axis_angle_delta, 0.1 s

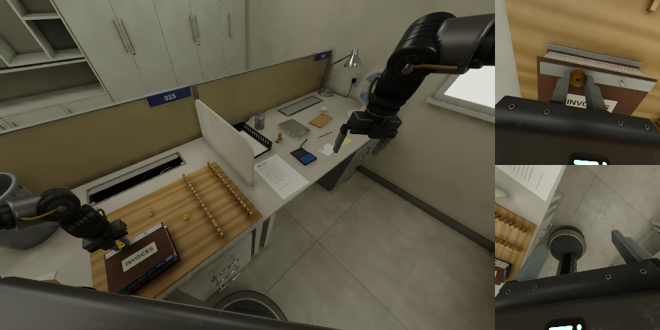R 568 -286 428, 0 0 -100, 0 -100 0, 110. L 286 520 102, 0 0 -100, 67 -74 0, 26. Base. Camera 130 10 776, 69 8 -72, 12 -99 0

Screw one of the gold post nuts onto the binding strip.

right position: 0.0 0.0 0.0
left position: 0.0 0.0 -0.1; rotation: 0.00 0.00 -1.00 27.5; gripper: 0.0
base: 0.0 0.0 0.0
